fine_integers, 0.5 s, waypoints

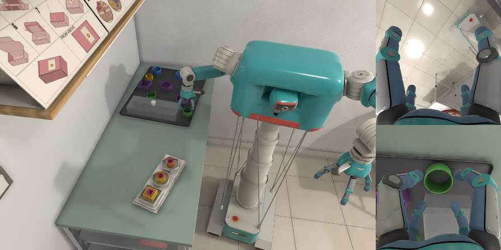R -73 -478 920, 1 1 -100, 79 -61 0, 65, tips 0 -39 123, 39 0 123, 0 39 123, -39 0 123. L 473 213 1224, 0 0 -100, 0 -100 0, 126, tips 0 73 123, 73 0 123, 0 -73 123, -73 0 123. Base. Camera 1078 -105 1929, -69 -22 -69, -31 95 1
-7322,-47792,91986,-28130,-13904,-149,6491,0,-3916,12314,3874,0,12279,0,3915,12290,-3895,0,12278,47289,21292,122362,-31415,-28,19,12610,0,7272,12312,7280,0,12308,0,-7276,12310,-7279,0,12309,0,0,0

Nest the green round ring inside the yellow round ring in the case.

-7212,-47649,88219,-28125,-13897,-143,6530,0,-3925,12311,3871,0,12274,0,3939,12290,-3888,0,12271,47363,21198,122344,-31415,-27,39,12610,0,7273,12312,7280,0,12308,0,-7277,12309,-7280,0,12308,-5,0,-6
